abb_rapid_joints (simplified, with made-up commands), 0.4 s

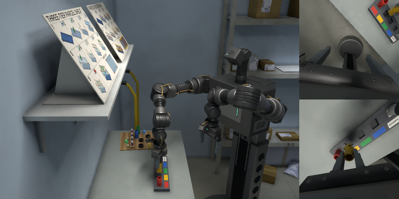R joints 93 5 -113 76 -68 9 39, 566 -77 117, -1 0 -100, -84 -55 0, 27. L joints 119 17 -103 134 -68 17 -153, 369 117 286, 0 0 -100, 0 -100 0, 110. Torso joints 747. Base. Camera 1267 1041 1060, -46 -80 -37, -87 50 -1
T_ROB_R: MoveAbsJ [93.3,5.0,-113.3,76.5,-68.4,8.7,39.3], v10, fine, tool0;
T_ROB_R: g_MoveTo 27.3;
T_ROB_L: MoveAbsJ [118.7,17.2,-103.2,134.4,-67.6,16.5,-152.7], v10, fine, tool0;
T_ROB_L: g_MoveTo 110.0;
Set_torso [747.5];
Set_base [0.0,0.0,0.0];

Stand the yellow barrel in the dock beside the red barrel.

T_ROB_R: MoveAbsJ [88.2,3.8,-115.3,72.2,-65.2,5.9,37.0], v150, fine, tool0;
T_ROB_R: g_MoveTo 23.0;
